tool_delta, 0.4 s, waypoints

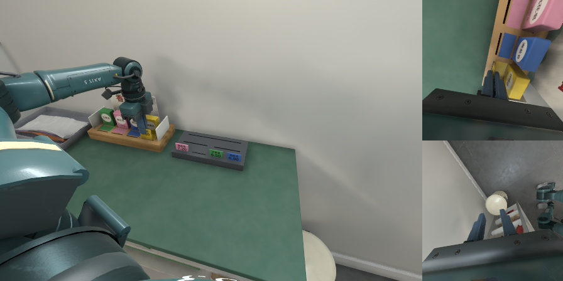R 457 301 98, 18 98 11, -60 20 -78, 32. L -236 405 541, -1 100 0, 27 0 96, 2. Base. Head 36 40. Camera 486, 0 64 77, 100 0 0

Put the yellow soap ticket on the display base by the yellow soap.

R500500500 L500500502500500499502 E499500
